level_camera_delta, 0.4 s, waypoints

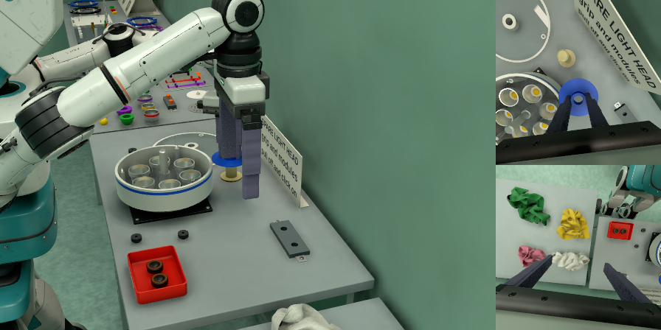R -14 463 855, 0 100 0, -27 0 96, 128. L -47 728 1437, 0 100 1, 98 0 -21, 35. Camera 866, 0 47 88, 100 0 0

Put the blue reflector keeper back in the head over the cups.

R500500500500500500500 L387456495499500501489
